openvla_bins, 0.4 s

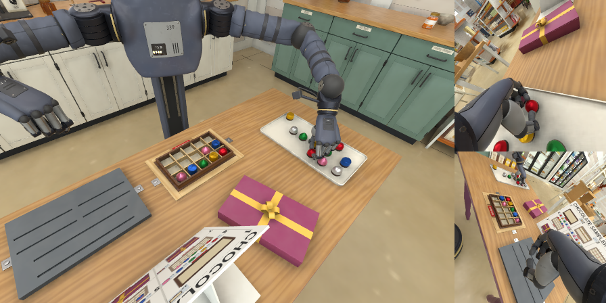R -386 -42 482, -4 69 72, 98 16 -10, 0, tips 17 35 107, 18 58 108, 7 43 74, -10 40 66, -21 39 60. L 291 8 726, -4 69 72, 7 -72 69, 13, tips 17 -27 107, 17 -65 108, 7 -44 71, -10 -40 63, -21 -39 57. Base. Camera 515, 4 -69 -72

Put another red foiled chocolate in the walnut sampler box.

128 128 128 128 128 128 3 128 128 128 128 128 128 128 128 128 128 128 128 128 128 128 129 118 118 128 128 128 0 128 128 128 128 128 128 128 128 126 128 128 127 128 127 127 128 128 128
